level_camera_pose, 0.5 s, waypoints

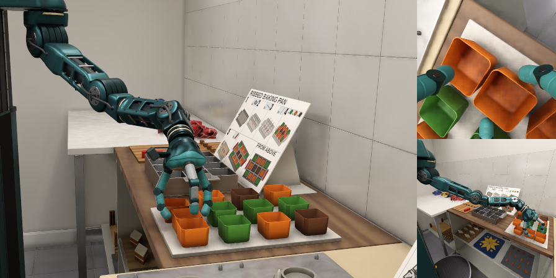R -35 359 993, 12 91 -40, -26 42 87, 82, tips 0 -49 153, 42 25 153, -42 24 153. Base. Camera 424, 0 20 98, 100 -2 0
R491590498512591460474542587082t500500500i500500500m500500500 B500500500

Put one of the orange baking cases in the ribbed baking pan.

R491590498512591459474543587069t500506500i494496499m506496499
